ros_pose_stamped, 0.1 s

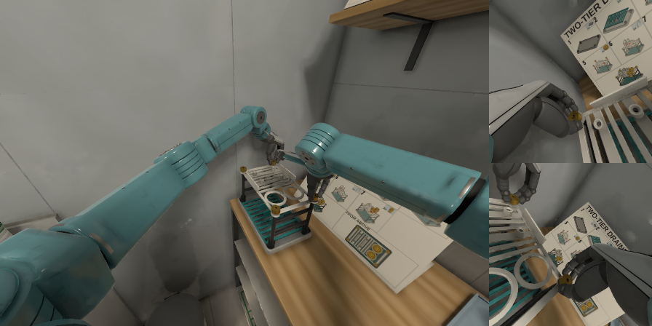R 620 87 185, 0 1 -100, 97 -24 0, 17, tips 16 30 124, 25 61 126, 6 62 125. L 747 280 186, 1 0 -100, -95 30 -1, 17, tips 16 -31 125, 24 -63 125, 6 -63 125. Base. Head 34 29. Camera 186 51 508, 73 48 -49, 55 -83 0
right_pose: {position: {x: 0.6204, y: 0.0869, z: 0.1853}, orientation: {x: -0.786, y: -0.618, z: -0.004, w: 0.002}}
right_gripper: {position: 0.0171}
right_thumb: {thumb_x: 0.0156, thumb_y: 0.0295, thumb_z: 0.1243}
right_index: {index_x: 0.0248, index_y: 0.0612, index_z: 0.1257}
right_middle: {middle_x: 0.0061, middle_y: 0.0622, middle_z: 0.1253}
left_pose: {position: {x: 0.7467, y: 0.2802, z: 0.1858}, orientation: {x: -0.592, y: 0.806, z: -0.003, w: 0.002}}
left_gripper: {position: 0.0172}
left_thumb: {thumb_x: 0.0156, thumb_y: -0.0307, thumb_z: 0.1246}
left_index: {index_x: 0.0238, index_y: -0.0628, index_z: 0.1250}
left_middle: {middle_x: 0.0059, middle_y: -0.0631, middle_z: 0.1254}
base: {forward: 0.0000, left: 0.0000, turn_left: 0.000}
head: {pan: 0.588, tilt: 0.511}

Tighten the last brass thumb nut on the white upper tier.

right_pose: {position: {x: 0.6203, y: 0.0870, z: 0.1864}, orientation: {x: -0.780, y: -0.625, z: -0.004, w: 0.006}}
right_gripper: {position: 0.0179}
right_thumb: {thumb_x: 0.0155, thumb_y: 0.0289, thumb_z: 0.1240}
right_index: {index_x: 0.0248, index_y: 0.0622, index_z: 0.1257}
right_middle: {middle_x: 0.0061, middle_y: 0.0632, middle_z: 0.1253}
left_pose: {position: {x: 0.7472, y: 0.2795, z: 0.1868}, orientation: {x: -0.599, y: 0.801, z: 0.002, w: 0.003}}
left_gripper: {position: 0.0185}
left_thumb: {thumb_x: 0.0157, thumb_y: -0.0301, thumb_z: 0.1246}
left_index: {index_x: 0.0237, index_y: -0.0638, index_z: 0.1251}
left_middle: {middle_x: 0.0063, middle_y: -0.0641, middle_z: 0.1253}
base: {forward: 0.0001, left: 0.0001, turn_left: 0.000}
